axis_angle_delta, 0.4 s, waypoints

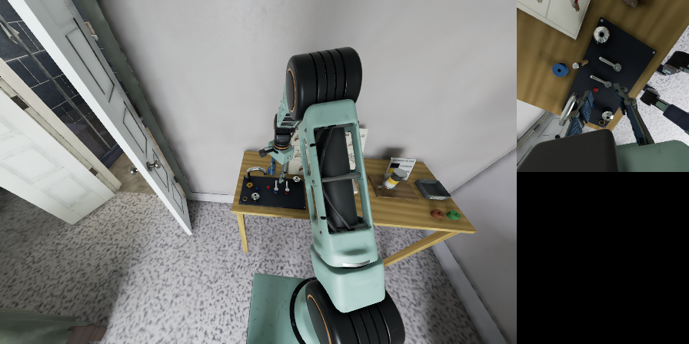R 541 107 117, 0 0 -100, -73 -68 0, 48. Base. Camera -2 143 739, 66 7 -75, 10 -99 0

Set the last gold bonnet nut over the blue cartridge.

position: 0.1 6.6 -1.2; rotation: 0.01 0.00 1.00 37.4
